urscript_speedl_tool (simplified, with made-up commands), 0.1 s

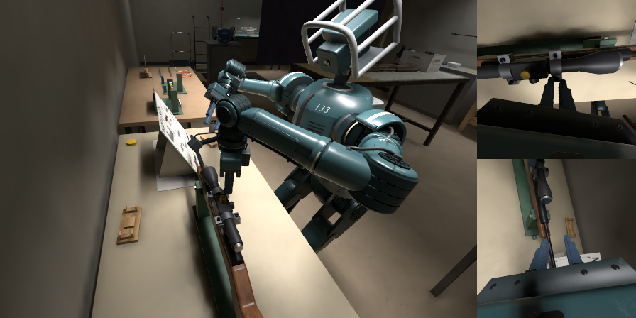R -66 332 708, -31 69 -66, -77 -59 -25, 30. L 0 394 465, -1 100 0, -2 0 100, 10. Base. Camera 629, 4 55 83, 100 -7 0

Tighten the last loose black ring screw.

right: speedl(in_tool([0.000, 0.000, 0.000, 0.00, 0.00, 0.00]), a=5)
right: rq_move(185)
left: speedl(in_tool([-0.002, 0.011, 0.002, 0.02, -0.02, -1.85]), a=5)
left: rq_move(205)
set_base([0.000, 0.000, 0.00])
